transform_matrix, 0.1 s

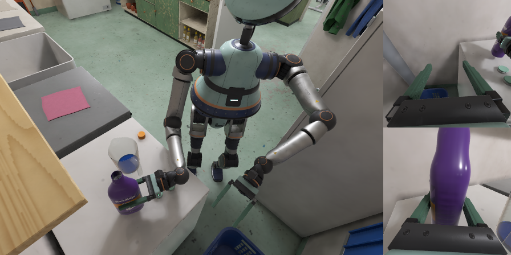R 569 -457 127, 36 -93 -6, -93 -35 -9, 61. L 628 -90 147, 68 -67 -30, -70 -71 0, 80. Camera 799 -258 829, -63 7 -78, 2 100 7
right matrix: -0.064 -0.931 0.360 0.569 -0.091 -0.354 -0.931 -0.457 0.994 -0.092 -0.062 0.127; gripper: 0.061
left matrix: 0.213 -0.701 0.681 0.628 -0.209 -0.713 -0.669 -0.090 0.954 0.000 -0.299 0.147; gripper: 0.080

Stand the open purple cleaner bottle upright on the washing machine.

right matrix: 0.002 -0.933 0.361 0.570 -0.065 -0.360 -0.931 -0.464 0.998 -0.021 -0.062 0.113; gripper: 0.051
left matrix: 0.212 -0.701 0.681 0.627 -0.209 -0.713 -0.669 -0.090 0.955 0.000 -0.298 0.147
